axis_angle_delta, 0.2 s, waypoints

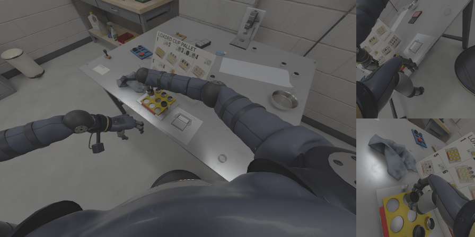R 670 54 811, 0 0 -100, 99 -11 0, 32, tips 15 22 124, 23 68 125, 6 69 125, -10 43 56, -22 42 51. L 375 149 844, 0 0 -100, -36 93 0, 54, tips 15 -12 125, 24 -81 126, 6 -82 126, -10 -40 66, -21 -39 60. Base. Camera 117 -13 1356, 50 -10 -86, -19 -98 0

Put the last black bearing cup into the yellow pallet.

right position: 0.0 -0.1 -0.6; rotation: 0.93 -0.18 -0.32 1.6; gripper: 1.7; thumb: 0.0 1.1 -0.2; index: -0.1 -0.6 -0.1; middle: 0.0 -0.6 -0.2; ring: 0.0 0.0 0.0; little: 0.0 0.0 0.0
left position: 0.0 0.0 0.0; gripper: 5.4; thumb: 0.0 0.0 0.0; index: 0.0 0.0 0.0; middle: 0.0 0.0 0.0; ring: 0.0 0.0 -0.1; little: 0.0 0.0 0.0
base: 0.0 0.0 0.0
